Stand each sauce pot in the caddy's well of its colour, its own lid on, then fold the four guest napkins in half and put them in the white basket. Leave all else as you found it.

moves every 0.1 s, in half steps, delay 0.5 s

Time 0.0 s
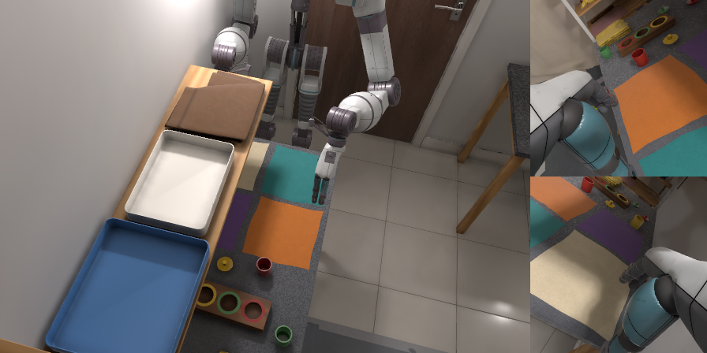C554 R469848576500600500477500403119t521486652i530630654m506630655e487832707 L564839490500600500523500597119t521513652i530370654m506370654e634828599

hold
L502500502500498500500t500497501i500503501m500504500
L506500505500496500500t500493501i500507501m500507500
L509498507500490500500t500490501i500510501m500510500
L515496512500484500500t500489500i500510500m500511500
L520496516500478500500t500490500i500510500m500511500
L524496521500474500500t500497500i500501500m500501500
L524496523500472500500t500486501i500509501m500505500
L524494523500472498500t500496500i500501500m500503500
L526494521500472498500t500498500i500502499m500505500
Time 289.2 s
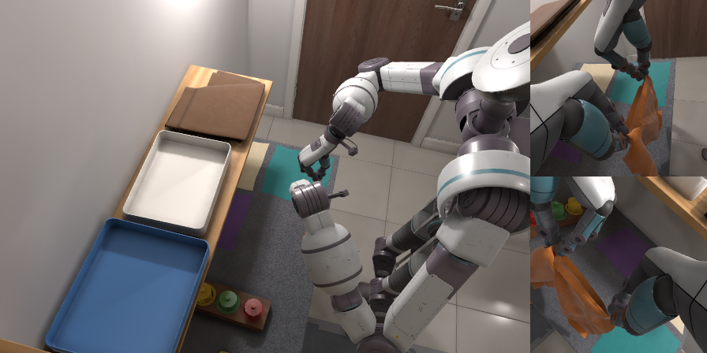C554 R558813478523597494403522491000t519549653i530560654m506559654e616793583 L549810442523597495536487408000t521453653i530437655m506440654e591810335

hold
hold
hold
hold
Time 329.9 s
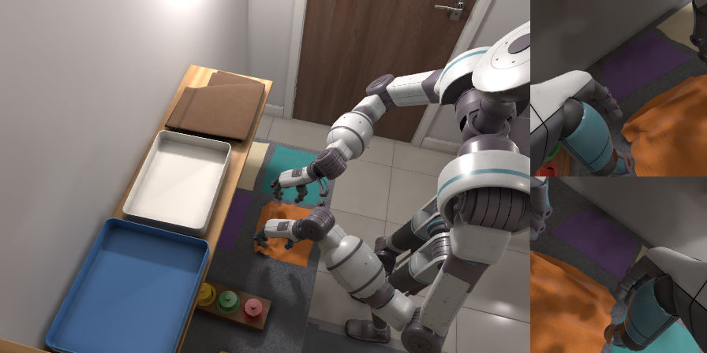C554 R536854484499600500403499523046t521525654i530591654m506591655e627807575 L525854436498600500597502477059t521482653i530402654m506402655e632833356

R494528501 L496528502
R498530500 L498530500
R500528500e504502498 L500528500
R500530500 L500530500500502500500
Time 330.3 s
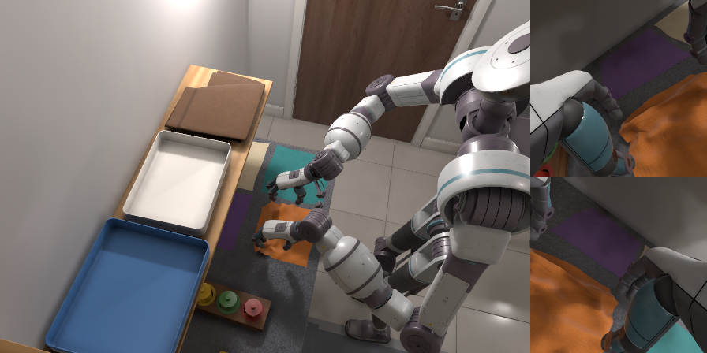C554 R534858485499600500402499521072t521512654i530605655m506605655e626807575 L523857437499600500597501476059t521482653i530402654m506402655e631833356

R500530500 L500530500
R502528500 L502530500
R500522500 L502524500
R500514500 L500514500
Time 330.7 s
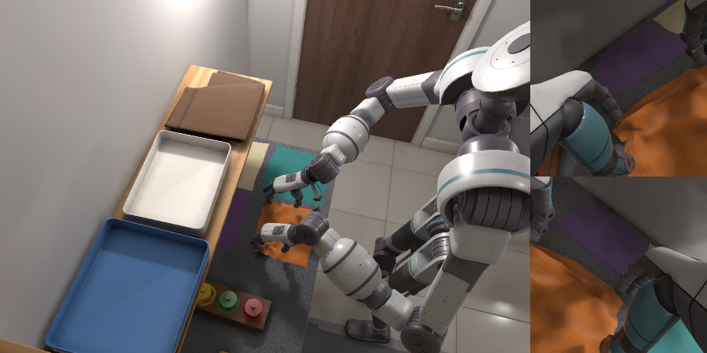C554 R532863485499600500402499519080t521508654i530608654m506608655e627809573 L522863437499600500597501476059t521482653i530402654m506402655e632834357

R500510500 L500510502
hold
hold
Lt501500500
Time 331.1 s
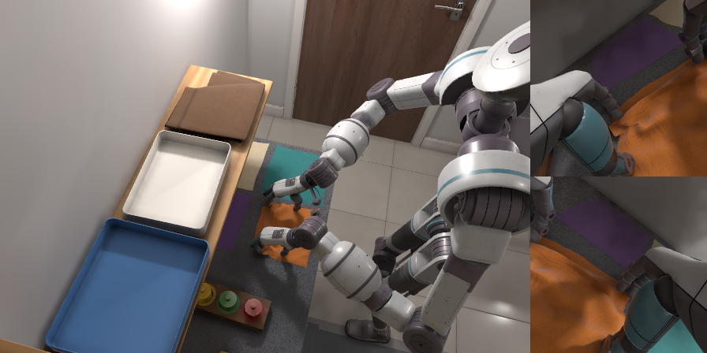C554 R532870485499600500402499519080t521508654i530608654m506608655e628810573 L522870437499600500597500475059t521482653i530402654m506402655e634834357

hold
Rt500498499i500502500m500502500 Lt501502500i500498501m500498500
R498506502t501494499i500506500m500506500 L498504500t502506500i500495501m500494500
R496506502t501489499i500509500m500511500 L496504502t502511500i500491500m500489500
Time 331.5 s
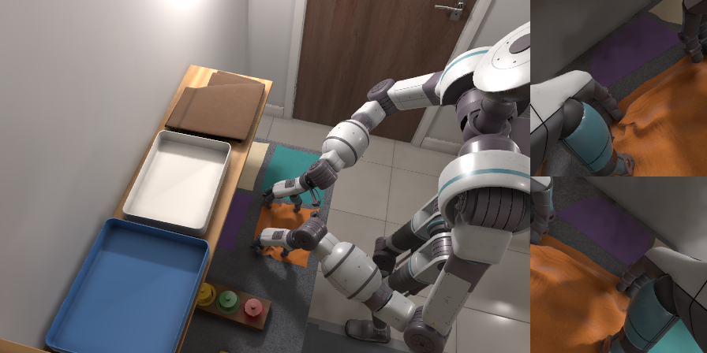C554 R532871484499600500402499519080t521508654i530608654m506608654e628810572 L522871437500600500597500475060t520482653i530402654m506402655e634834357

R496504502t501484500i500510500m501516500 L492504501t502515500i500487500m500485500
R496504502t501482499i500510500m501519499 L492504501t501519499i500484499m500483499
R494504501t500485498i500505501m501518499 L494504501t501520499i500488500m501482499
R494504501t500488497i500505500m500514499 L494504501t500520498i500491500m501482499
R494504501t500493497 L494502501i500493500m501484498
R494502503t500502501 L492502501i500495500m500489499
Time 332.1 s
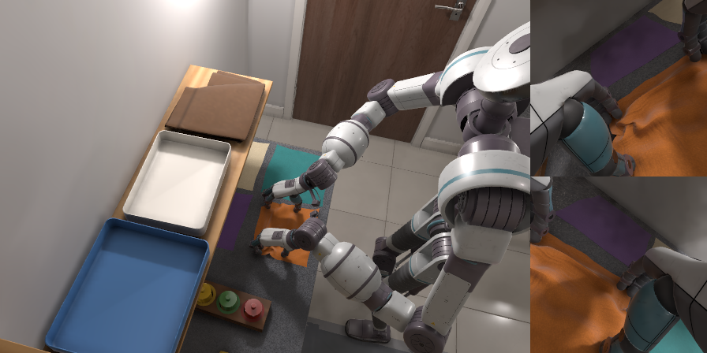C554 R532871485499600500402499520089t521504653i530614655m506612654e628810572 L522872437499600500597501475068t521486653i530398655m506397654e634834357

R494502503t499512504i500493501m499494501 L492500503t499496501m500495499
R494502501t500520506i500487502m499487502 L494500501t499489503i500503501m499504502
R496502500 L494500501t499482504i500509501m499510502
R498504500t500511503i500496501m500493501 L494502501t500477504i500514502m500513502
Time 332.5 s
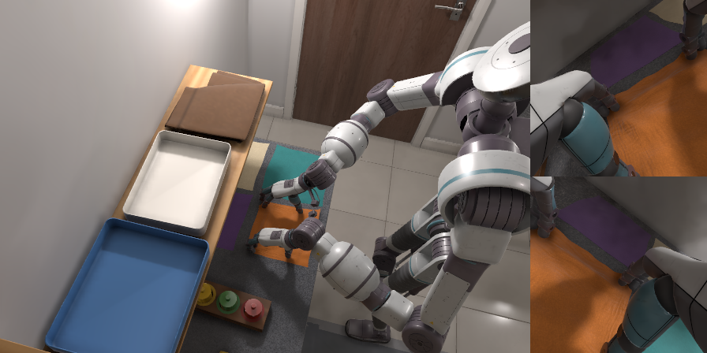C554 R531872485499600500402499520119t522484651i530624655m507631654e628810572 L521872437499600500597501475110t522509652i530381655m506377654e633834358

R496506502t500503501i500501499m500498500 L492502501t500478503i500513501m500510501
R494506501t500499500i500503499 L492504501t501485502
R494506501t500499500i500504499 L492506501t501494500i500501500
R494506501t500499500 L492506501t501500499i500497499
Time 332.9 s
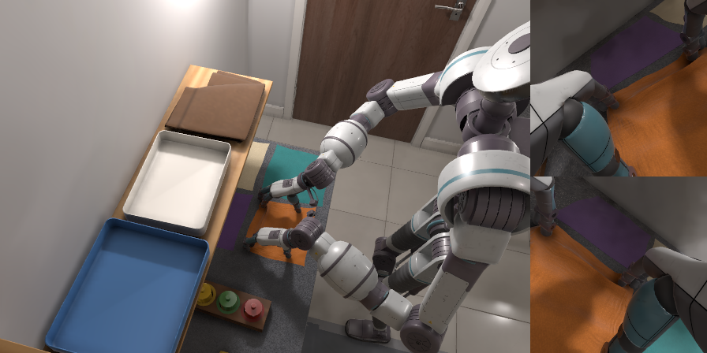C554 R529871485498600500402498520114t521490653i530619656m506630654e628810572 L519872438499600500597501475119t522511652i530377655m506368653e632834358

R494506501 L492506501t501503499i500495499m500499500
Rt500499500i500501499m500502500 L492504501t500504499i500495499
R496506502 L494504501
Lt500503499i500498499
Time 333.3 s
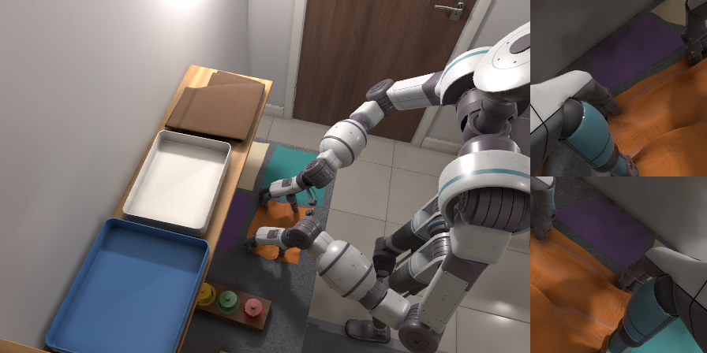C554 R529871485499600500402499520105t521495654i530616656m506624655e627810572 L518871438500600500597500475087t521493656i530392656m506381655e630834359

Li500498499
hold
Li500499500
hold
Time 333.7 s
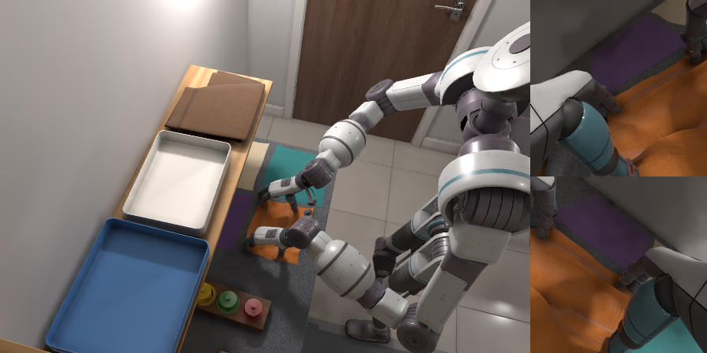C554 R528871485499600500402498520108t521491653i530618655m506622655e627810571 L517872438500600500597500475092t521497655i530388656m506381655e629834360

R500504500
R500502500 L500500500
R500496500 L500494500t501501500
R500488500e493492507 L500486500e497498492
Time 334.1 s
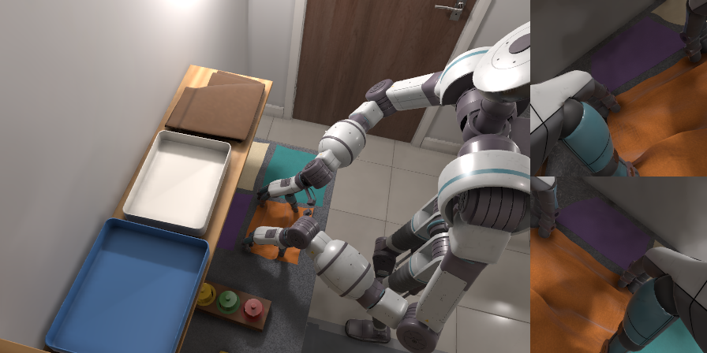C554 R528871485498600500402498520110t521490653i530619655m506622654e627810571 L516872438499600500597501476096t521499654i530386655m506381655e629834360

R502478500 L502476498t500504500i500495500e495496491
R504472498t500499500i500507500m500502500 L504470498t500506500i500493500m500498500e497498494
R506468499 L506466499i500494500e497498494
R512470499 L512470497500500500500
R516470498 L517470496
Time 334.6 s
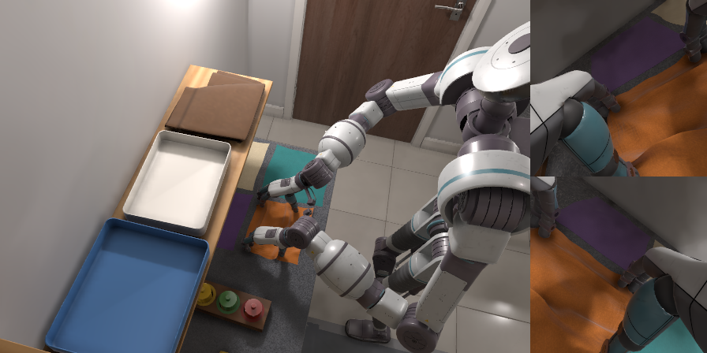C554 R528871486499600500402499520110t521491653i530619655m506624655e627810571 L517871439499600500597501476097t521500654i530385655m506380655e629834360

R523474496 L521474496
R525476497500502500500 L523476494500500500500
R523480496 L523482494
R521484496 L523486494
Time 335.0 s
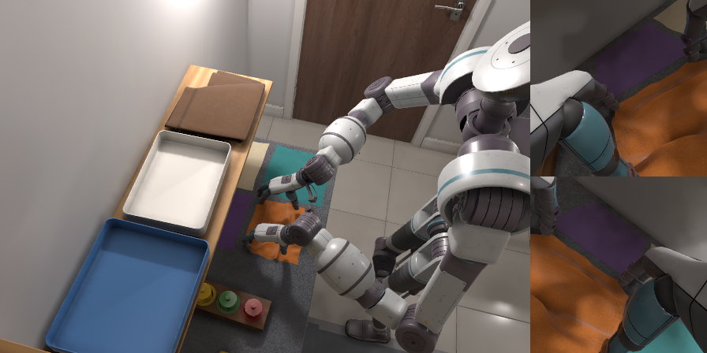C554 R528865485499600500402499520114t521491653i530625655m506625655e625808573 L517865438499600500597501475107t521506654i530379655m506379655e628834358

R516490498 L515490496
R510496499 L508494497
L504498498
hold
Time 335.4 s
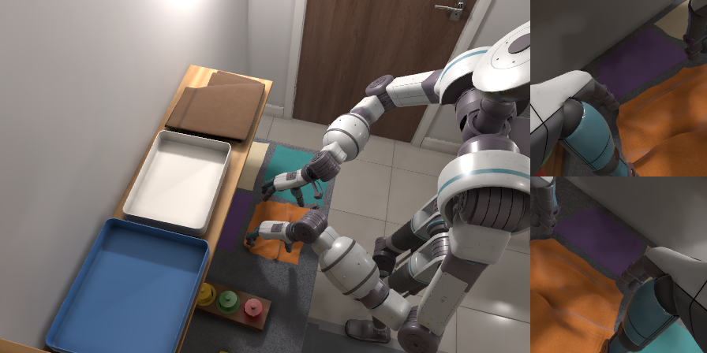C554 R533859485498600500402498520115t521491653i530626655m506626655e627807575 L521859437499600500597501476108t521506654i530378655m506378655e630833356

R500500500
hold
R500500500500502500500t500502500i500498500m500499500 Li500501500m500501500
R502502500t500505500i500494500m500495500 L500502500t500497500i500505500m500504500
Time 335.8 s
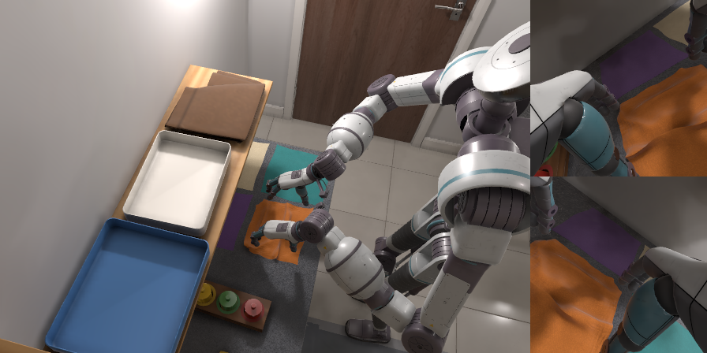C554 R536857484498600500402498520115t521491653i530626655m506626655e628807575 L524856437498600500597502475108t521506654i530378655m506378655e632833355

R502504498t500508500i500492500m500492500 L500504500t500493500i500508500m500508500
R502508498t500509500i500491500m500490500 L498508502500502500500t500490500i500510500m500510500
R504512498t500510500i500490500m500489500 L498512502t500491500i500510500m500511500
R504514498t500511500i500490500m500489500 L498514502500502500500t500491500i500510500m500511500
R504514498500502500500t500511500i500489500m500489500 L498516502500502500500t500492500i500511500m500511500
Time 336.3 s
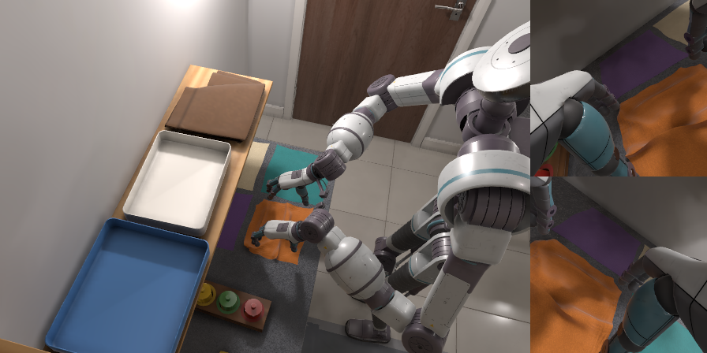C554 R536857484498600500402498521112t521492653i530624655m506625655e628807575 L525856436499600500597501475107t521506654i530379655m506379655e632833355

R504514498t500511500i500489500m500489500e500502500 L496516502500504500500t500492500i500511500m500511500
R504516498t500510500i500489500m500489500 L498516502t500492500i500504500m500505500
R504518498t500508500i500496500m500495500 L498516502500502500500t500492500i500504500m500505500
R504518498t500502500i500497500m500496500 L498516502t500503499m500502499
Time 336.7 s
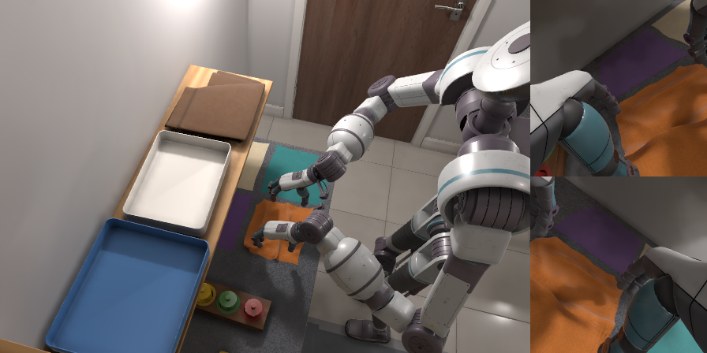C554 R537859484499600500402498521088t522504653i530612655m506613655e629808575 L524858437499600500597501475084t522495654i530391655m506391655e632833355

R502516498t500502500 L498516502500502500500t500496499i500508499m500505499
R502516500t500502500i500496500m500497500 L500516502t500500499i500501500m500501500
R502516500t499500500i500499500m500499500 L500516500t500495500i500499500
R500516500t500501500 L500518500t500494500i500501500m500501500
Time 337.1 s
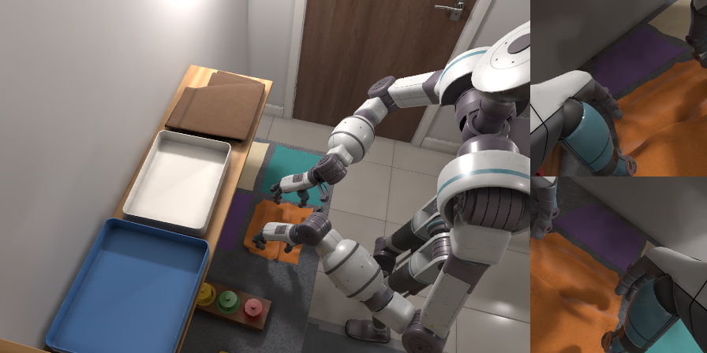C554 R538862484498600500402498522061t522517653i530598655m506599655e629809575 L524862437499600500596501472063t522485654i530402655m506402655e632833354

R500516500 L500518500t500487499i500508499m500504499
R500516500500502500500 L500518500t500499500i500499500m500499500
R500516500 L500516500i500497500
R500516500 L500516500
